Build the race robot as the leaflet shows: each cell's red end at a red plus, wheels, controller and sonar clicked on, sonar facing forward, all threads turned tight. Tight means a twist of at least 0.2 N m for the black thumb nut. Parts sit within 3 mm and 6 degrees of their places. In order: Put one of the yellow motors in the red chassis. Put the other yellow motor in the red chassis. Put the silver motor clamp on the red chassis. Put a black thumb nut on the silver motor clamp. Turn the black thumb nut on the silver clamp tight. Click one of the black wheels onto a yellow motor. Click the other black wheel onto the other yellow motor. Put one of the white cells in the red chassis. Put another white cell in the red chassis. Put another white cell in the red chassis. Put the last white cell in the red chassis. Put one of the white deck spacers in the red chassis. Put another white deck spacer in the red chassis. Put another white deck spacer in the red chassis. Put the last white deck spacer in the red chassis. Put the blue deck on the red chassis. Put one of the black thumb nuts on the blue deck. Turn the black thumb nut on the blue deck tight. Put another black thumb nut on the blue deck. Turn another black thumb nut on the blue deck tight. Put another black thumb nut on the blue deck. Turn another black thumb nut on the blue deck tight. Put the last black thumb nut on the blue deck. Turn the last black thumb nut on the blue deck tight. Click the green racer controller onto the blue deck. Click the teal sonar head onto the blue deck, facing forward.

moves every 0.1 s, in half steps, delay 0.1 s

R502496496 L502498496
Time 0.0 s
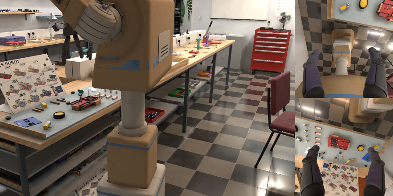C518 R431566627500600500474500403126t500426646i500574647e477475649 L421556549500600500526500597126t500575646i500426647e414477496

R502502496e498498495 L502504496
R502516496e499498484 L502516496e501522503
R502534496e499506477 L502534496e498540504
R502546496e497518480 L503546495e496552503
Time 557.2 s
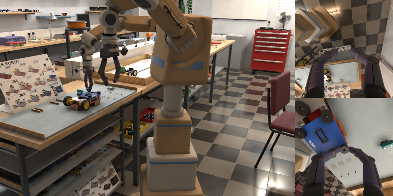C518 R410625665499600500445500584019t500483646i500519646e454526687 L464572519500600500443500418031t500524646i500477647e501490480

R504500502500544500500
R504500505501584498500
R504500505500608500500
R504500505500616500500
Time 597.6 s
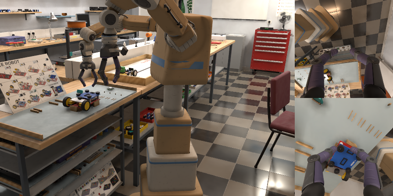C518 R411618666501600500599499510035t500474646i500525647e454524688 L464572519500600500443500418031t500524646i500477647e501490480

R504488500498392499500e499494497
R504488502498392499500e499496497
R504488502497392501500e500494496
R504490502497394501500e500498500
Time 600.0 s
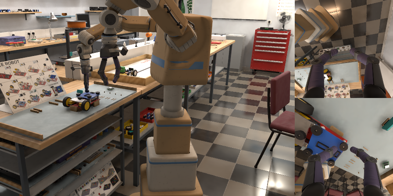C518 R408623663501600501490500599033t500475646i500524647e453527682 L464572519500600500443500418031t500524646i500477647e501490480

R504510502
hold
hold
hold
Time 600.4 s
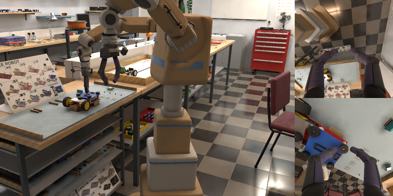C518 R408626663501600501490499599033t500475646i500524647e453529681 L464572519500600500443500418031t500524646i500477647e501490480

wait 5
R504498502500516500500
R502498501500530500500
R502498501500524500500
R504498500500510500500
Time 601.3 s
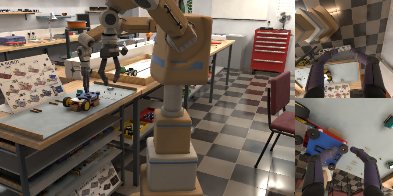C518 R408626663501600501500499600033t500475646i500524647e453530681 L464572519500600500443500418031t500524646i500477647e501490480

hold
hold
R504496502t500505500i500494500
hold
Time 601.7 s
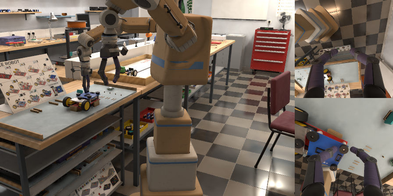C518 R408626663501600501504499600033t500475646i500524647e453530681 L464572519500600500443500418031t500524646i500477647e501490480

Rt500505500i500494500
Rt500505500i500494500
Rt500505500i500494500
Rt500505498i500490496
Rt500518492i500471486
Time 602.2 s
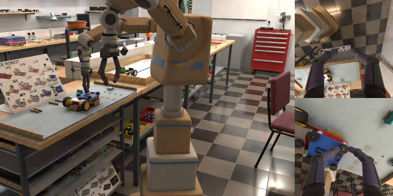C518 R408626663501600501504499600021t500481647i500518648e453530681 L464572519500600500443500418031t500524646i500477647e501490480

Rt500530483i500457471
Rt500534480i500454466
Rt500534480i500453466
R504496500500506500500i500454467
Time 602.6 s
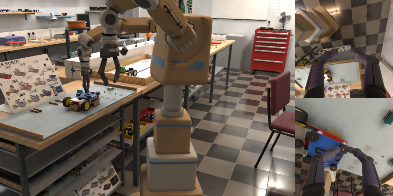C518 R408626663501600501504499600017t500483645i500516646e453530681 L464572519500600500443500418031t500524646i500477647e501490480

R504496500500534500500t500533481
R504496502499566502500
R504496502499584502500
R504496502500588500500
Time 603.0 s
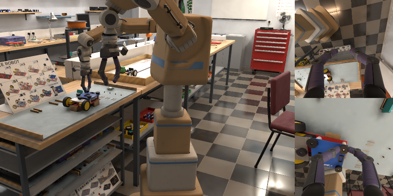C518 R408626663501600500534500594017t500483645i500516646e453531682 L464572519500600500443500418031t500524646i500477647e501490480

R504496500501584498500
R503496499502576501500
R503496499502562501500
R504496500500544500500
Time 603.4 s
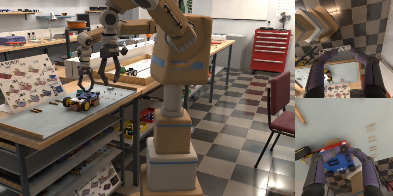C518 R408626663501600500579499561017t500483645i500516646e453534682 L464572519500600500443500418031t500524646i500477647e501490480

R504496500500524500500
hold
hold
hold
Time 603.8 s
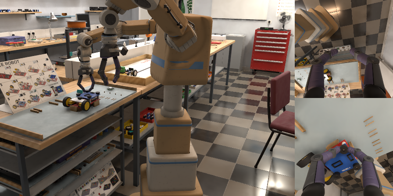C518 R408626663501600500587499548017t500483645i500516646e453535682 L464572519500600500443500418031t500524646i500477647e501490480

hold
hold
R503496499
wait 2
R503496499500510500500
R503496499500520500500
R503496499499524502500
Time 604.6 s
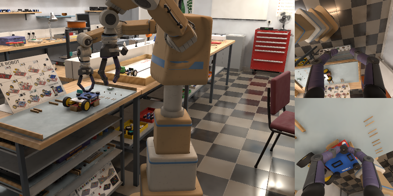C518 R408626663501600501588499547016t500483645i500516646e453535682 L464572519500600500443500418031t500524646i500477647e501490480

R503496499499524502500
hold
R503496499500508500500
hold
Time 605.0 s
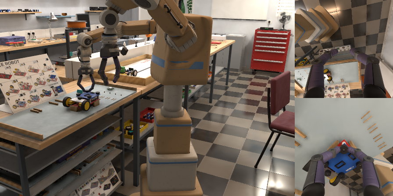C518 R408626663501600500594499534016t500483645i500516646e453536682 L464572519500600500443500418031t500524646i500477647e501490480

hold
R503496499500514500500
R503496499500528500500e500496491
R503496499499534502500
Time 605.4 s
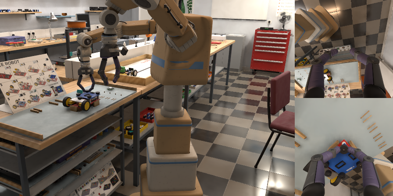C518 R408626663501600500595499531016t500483645i500516646e453536682 L464572519500600500443500418031t500524646i500477647e501490480

R503494499499532502500
R503496499500522500500
R503496499500512500500
hold
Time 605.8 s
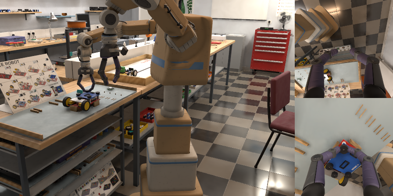C518 R408626663501600500599499512016t500483645i500516646e453536682 L464572519500600500443500418031t500524646i500477647e501490480

hold
hold
R503496499502518501500
R503496499502530501500
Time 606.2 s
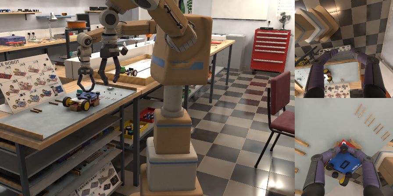C518 R408626663501600500600499510016t500483645i500516646e453536682 L464572519500600500443500418031t500524646i500477647e501490480

R503496499500524500500
R502496501499512502500
hold
hold
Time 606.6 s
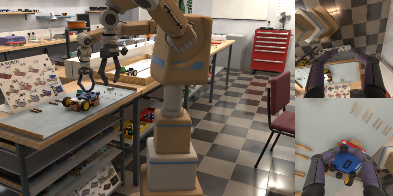C518 R408626663501600500600499497016t500483645i500516646e453536682 L464572519500600500443500418031t500524646i500477647e501490480

hold
R503496499500518500500
R503496499500530500500e497498487
R502496501500524500500
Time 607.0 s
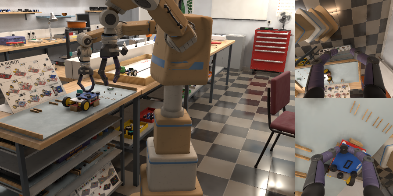C518 R408626663501600500600499490016t500483645i500516646e453537682 L464572519500600500443500418031t500524646i500477647e501490480

hold
R502496501499506502500
hold
hold
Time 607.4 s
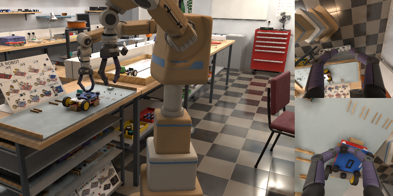C518 R408626663501600500599499483017t500483645i500516646e453536682 L464572519500600500443500418031t500524646i500477647e501490480

R502496501500518500500
R503496499500530500500
R503496499502526501500
R502496501
